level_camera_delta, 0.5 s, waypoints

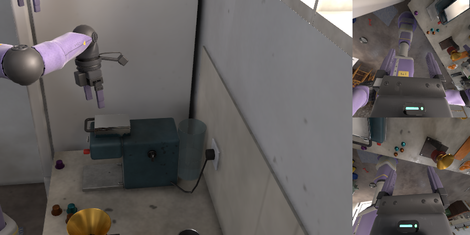R -201 575 941, 11 99 -13, 58 -17 -80, 68. L -438 399 1199, 0 100 0, 81 0 -58, 68. Camera 1024, 3 55 83, 100 -5 0

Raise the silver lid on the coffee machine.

R482598576513528466500 L499500501500500500500
